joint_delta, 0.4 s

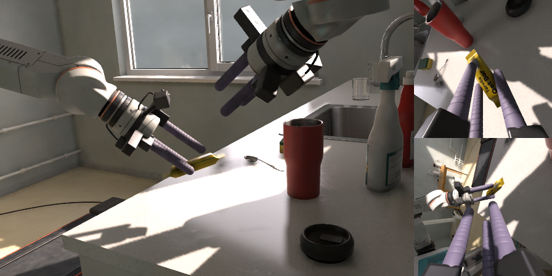R joints 135 -2 -43 81 120 -122 113, 681 -324 241, 25 78 -58, 86 -45 -23, 35. L joints 110 9 64 81 88 27 -5, 734 -202 106, 46 -61 -64, -89 -35 -30, 40. Torso joints 713. Camera 117 -642 350, 81 53 -26, 53 -85 -6

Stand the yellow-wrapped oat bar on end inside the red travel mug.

R453531540403505470552500 L418585612536592445282495
